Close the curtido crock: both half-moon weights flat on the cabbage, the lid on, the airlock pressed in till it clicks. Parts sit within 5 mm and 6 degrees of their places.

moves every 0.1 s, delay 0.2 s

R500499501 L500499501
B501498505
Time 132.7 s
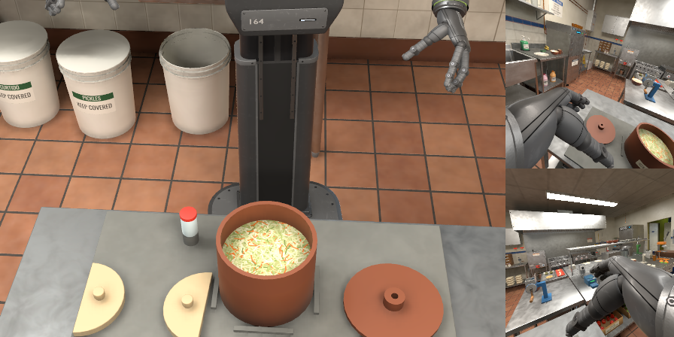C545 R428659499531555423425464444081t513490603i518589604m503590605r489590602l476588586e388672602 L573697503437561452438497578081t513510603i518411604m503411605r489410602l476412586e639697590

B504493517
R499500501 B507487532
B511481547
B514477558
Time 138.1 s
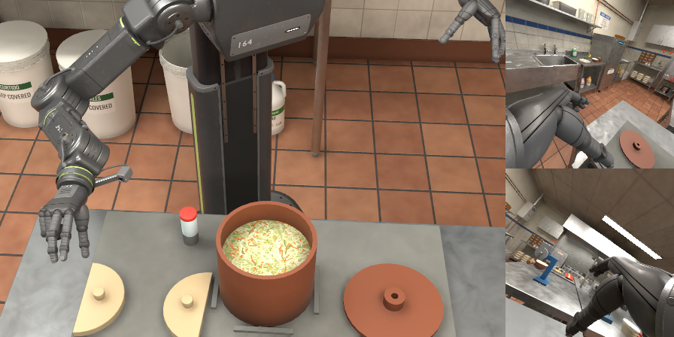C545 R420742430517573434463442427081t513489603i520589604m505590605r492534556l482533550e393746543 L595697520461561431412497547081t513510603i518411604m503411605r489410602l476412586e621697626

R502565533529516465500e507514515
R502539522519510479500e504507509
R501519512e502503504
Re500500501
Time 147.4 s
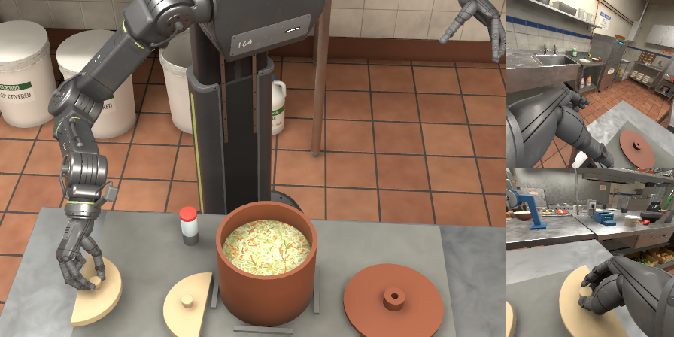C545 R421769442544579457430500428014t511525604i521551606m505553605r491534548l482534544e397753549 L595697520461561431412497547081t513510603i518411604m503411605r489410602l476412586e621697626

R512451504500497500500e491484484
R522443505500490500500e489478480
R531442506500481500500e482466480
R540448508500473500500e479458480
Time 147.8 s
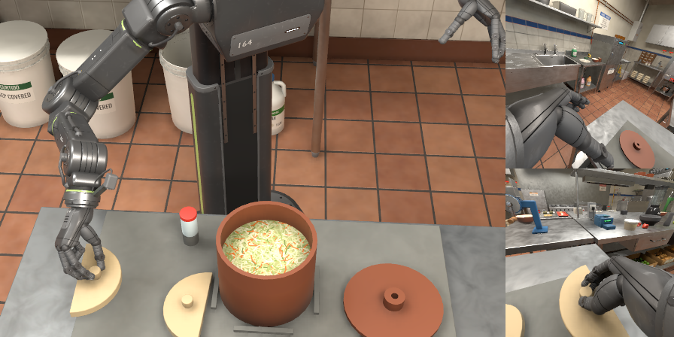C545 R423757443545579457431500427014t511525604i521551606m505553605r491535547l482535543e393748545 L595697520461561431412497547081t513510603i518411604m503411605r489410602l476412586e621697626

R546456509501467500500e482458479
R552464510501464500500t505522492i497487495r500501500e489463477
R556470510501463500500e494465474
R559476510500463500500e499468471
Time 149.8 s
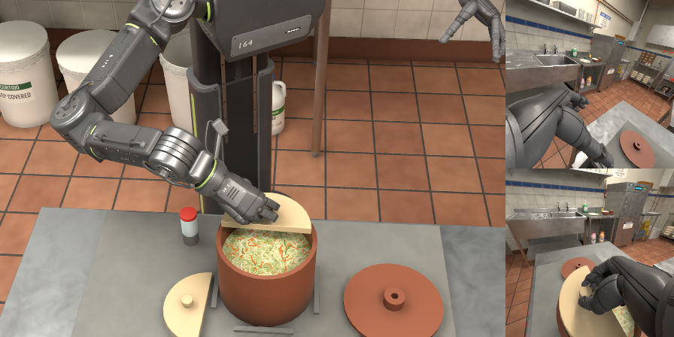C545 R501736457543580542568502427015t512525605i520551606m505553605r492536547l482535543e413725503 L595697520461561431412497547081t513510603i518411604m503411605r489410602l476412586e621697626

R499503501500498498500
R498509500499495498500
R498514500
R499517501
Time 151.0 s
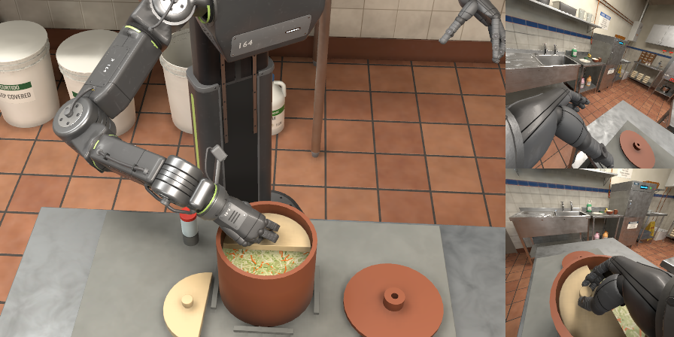C545 R500751457542580543571500430017t512523605i520552606m505553605r492536547l482535543e413731506 L595697520461561431412497547081t513510603i518411604m503411605r489410602l476412586e621697626

Rt500498500i500502500m500502500
Rt500495500i500507500m500506500r500499501l500500501
R499500501m500507500r500500503l501498502
Rt501498499i500504499m500507500r500500504l500499504
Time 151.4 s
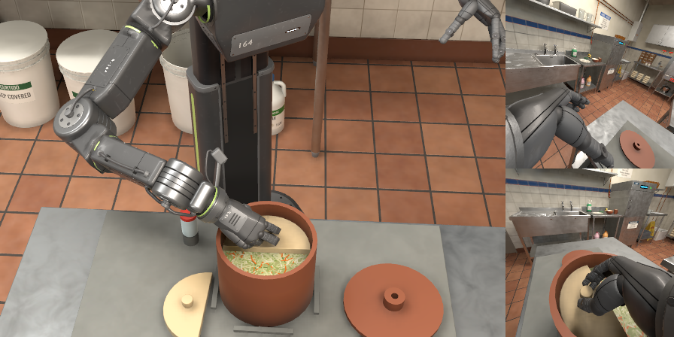C545 R501751457542580543571500430023t512521605i520556606m505556605r492536547l482535543e413732506 L595697520461561431412497547081t513510603i518411604m503411605r489410602l476412586e621697626

Rt501500500m500506501r500499502l500499503
Rr500498504
R499500501l500500503
Rr500499504
Rm500501501r500500502
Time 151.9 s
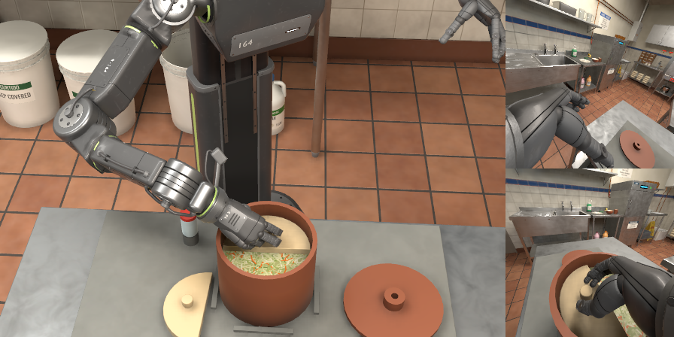C545 R500751457542580543571500430030t513519605i520560605m505562605r492534552l482533547e413732506 L595697520461561431412497547081t513510603i518411604m503411605r489410602l476412586e621697626

hold
Rl501500501
hold
Rm500500501
R500496501
R499488501
R495474498499501501500m500499500
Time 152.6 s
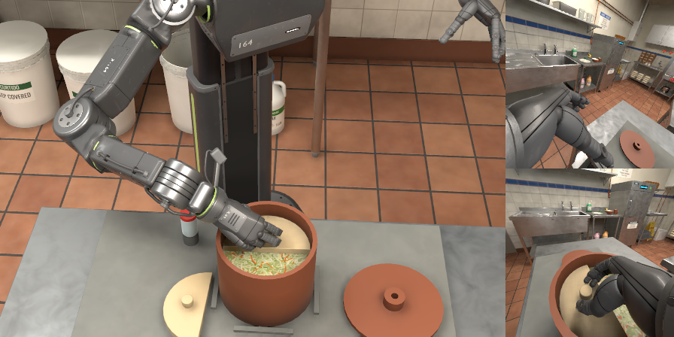C545 R500751457542580543571500429030t513519605i520560605m505562606r492534555l482533550e413732506 L595697520461561431412497547081t513510603i518411604m503411605r489410602l476412586e621698626

R488460495497504504500m500497499
R476458488493508510500t500495500i500505500m500502499
R461469481490514517500
R451485475488518522500
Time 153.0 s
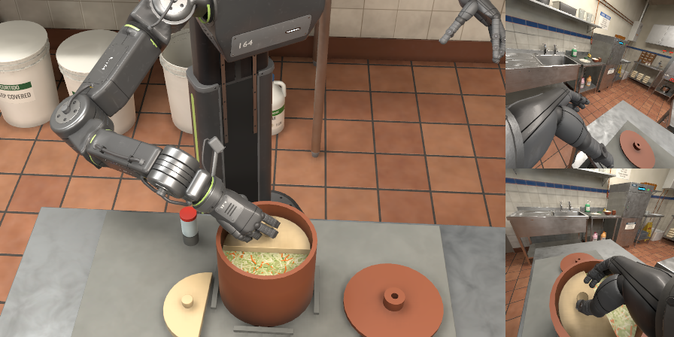C545 R497741455540583539568501427031t513518605i520561605m505561605r492534555l482533550e411727505 L595697520461561431412497547081t513510603i518411604m503411605r489410602l476412586e621697626

R445499471488520525500e483477505
R446514471489521527500e485478505
R450527472490522528500e490483503
R457540476492520526500e495489501
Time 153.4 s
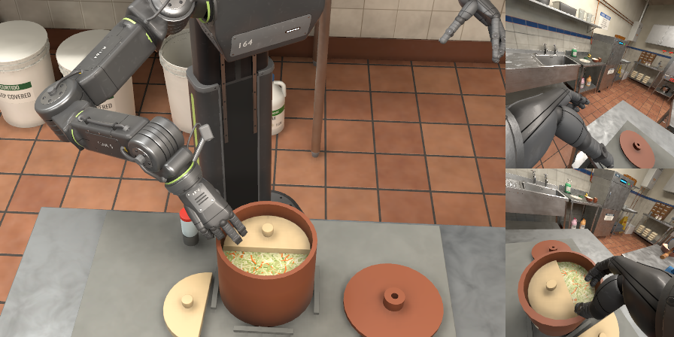C545 R480739446523595521550507414038t513514605i520565605m505564605r492534555l482533550e405718506 L595697520461561431412497547081t513510603i518411604m503411605r489410602l476412586e621697626

R465551481494516522500e499497500
R474557486496510515500e501506501
R482558492
R490550496499502504500
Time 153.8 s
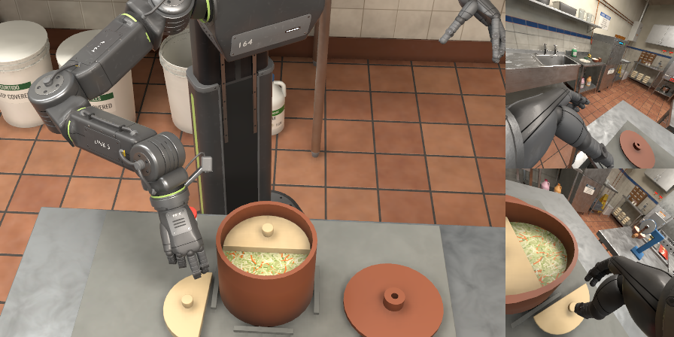C545 R467755438501599511530511405038t513514605i520565605m505564605r492534555l482533550e404716507 L595697520461561431412497547081t513510603i518411604m503411605r489410602l476412586e621697626

R495538499
R498524501
R499513501
hold
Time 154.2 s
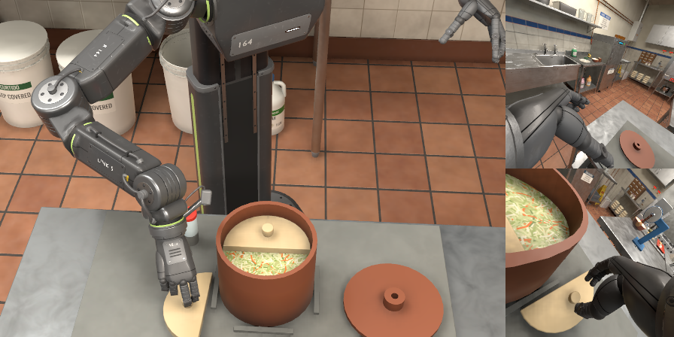C545 R464769437498599511528511405038t513514605i520565605m505564605r492534555l482533550e404720507 L595697520461561431412497547081t513510603i518411604m503411605r489410602l476412586e621697626

hold
hold
hold
R500505501
R500511502499500500500t500505500i500498500m500497500
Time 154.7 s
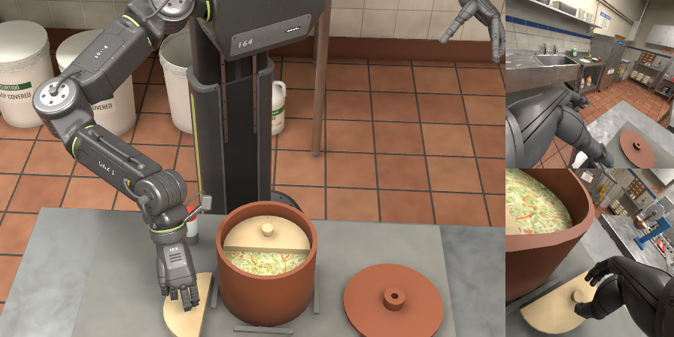C545 R464770437497599511528511405038t513514605i520565605m505564605r492534555l482533550e404720508 L595697520461561431412497547081t513510603i518411604m503411605r489410602l476412586e621697626

R500516502t500507500i500496500m500495500
R499517501i500496500m500495500
R499515501t500506500i500496500m500495500
R499512501t500505500i500496500m500495500
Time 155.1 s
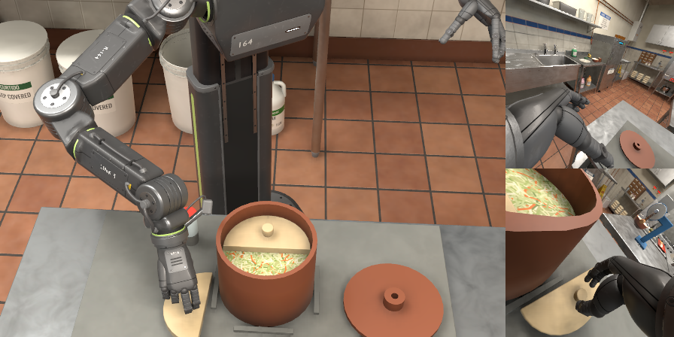C545 R464775437497599510528510404028t513520605i520561605m505560605r492534555l482533550e404722508 L595697520461561431412497547081t513510603i518411604m503411605r489410602l476412586e621697626

Rt500505500i500496500m500495500
R500503501t500500499i500496500m500495500
Ri500496500m500495500
Ri500496500m500497500
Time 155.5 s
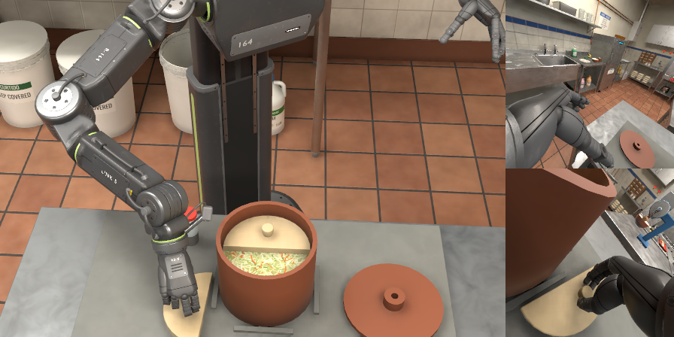C545 R464778437497599510528510404020t513523605i520557605m505554605r492534555l482533550e405723508 L595697520461561431412497547081t513510603i518411604m503411605r489410602l476412586e621697626

Ri500496500m500500499
Rt500499500i500496500
Ri500496500m500501500
Rt500501500i500499500
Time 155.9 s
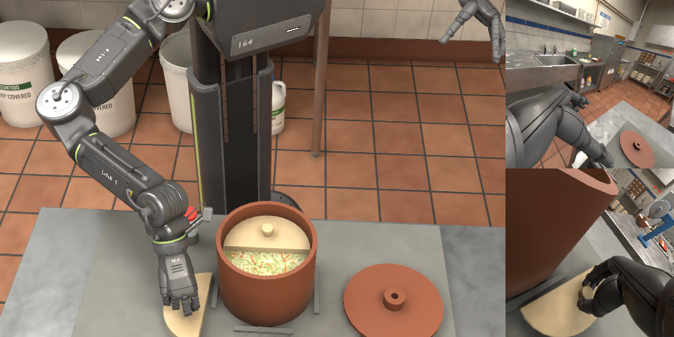C545 R464778437497599510528510404019t513521604i520552605m505553605r492534555l482533550e405723508 L595697520461561431412497547081t513510603i518411604m503411605r489410602l476412586e621697626

R500496501t501509499i499497499m500496499r500500499l500500499
R500492501t501513497i499495498m500494498r500500497l500500498
R499485501t501510498
R499478501t501511497i499494498m499494498l500500498
R499477501t501513496i499493497m499493497r500500498l501500498
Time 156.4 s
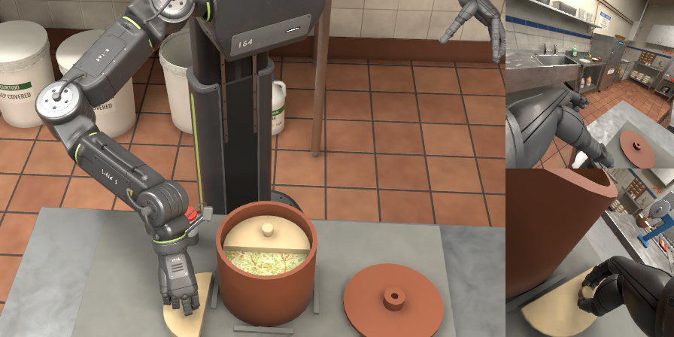C545 R464777437497599510528510404016t513523604i520551605m506553605r492534553l482533548e405723508 L595697520461561431412497547081t513510603i518411604m503411605r489410602l476412586e621697626

R500478502t501515495i499492497m499492496r500500498
R500485502t501517495i498492497m500491496r500500498l500500498
Rt501518494i498491497r500500498l500500498
Rm500491496r500500498
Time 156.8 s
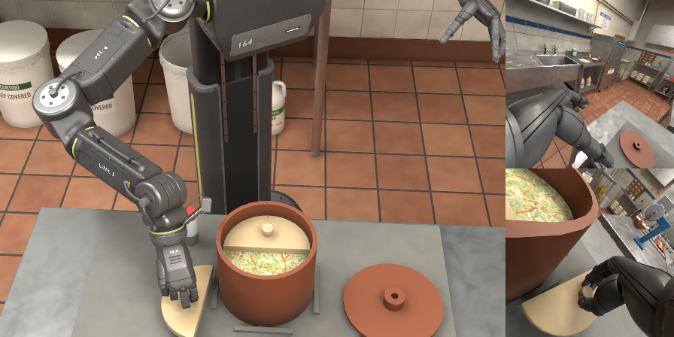C545 R464770437497599510528510404015t513524604i520551605m505552605r492534551l483533546e404720508 L595697520461561431412497547081t513510603i518411604m503411605r489410602l476412586e621697626

Rt501520493i499489496m500489495r500501498l500501498
R500498501
hold
hold
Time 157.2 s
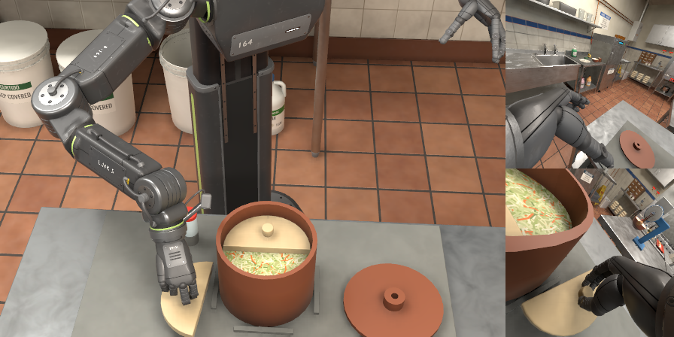C545 R463769437497599510528510404014t513524604i520550605m506552605r492534549l482534544e404720508 L595697520461561431412497547081t513510603i518411604m503411605r489410602l476412586e621697626

Ri497490497r499501499l500501499
R501498501
hold
hold
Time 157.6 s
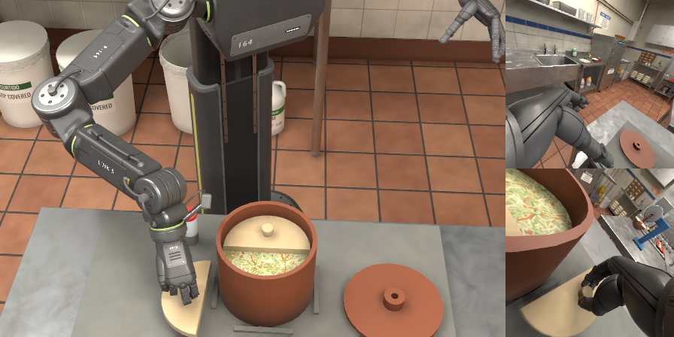C545 R464769437497599510528510404014t512524604i520550605m506552605r491535548l482535543e404720508 L595697520461561431412497547081t513510603i518411604m503411605r489410602l476412586e621697626

hold
R499490501500499500500
R498481501500497500500
R497469500499491500500
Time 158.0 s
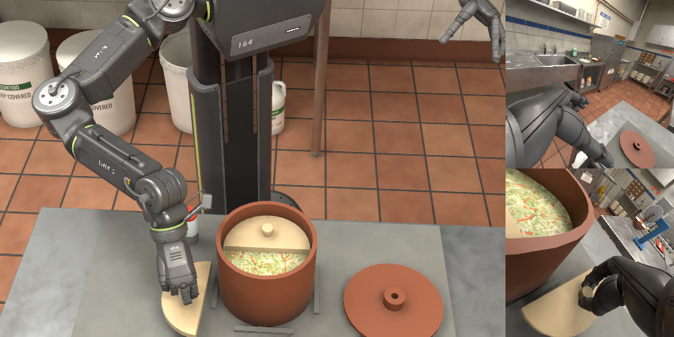C545 R464769437497599510528510404014t512524604i520550605m506552605r491535547l482535543e404720508 L595697520461561431412497547081t513510603i518411604m503411605r489410602l476412586e621697626

R496462500499484500500
R497457500499476500500
R498455500499470500500
R500454500499467499500
